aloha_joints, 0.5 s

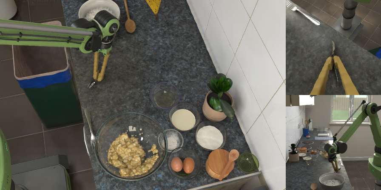R joints -28 29 132 -9 111 -23, 586 244 18, -27 -30 -92, -76 65 1, 1. Torso joints 219. Camera 559 -555 1241, 13 47 -87, 97 -24 2
[-0.487, 0.512, 2.309, -0.159, 1.943, -0.399, 0.01, 0.219]

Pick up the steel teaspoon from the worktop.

[-0.571, 0.418, 2.328, -0.360, 1.775, -0.533, 0.00, 0.219]
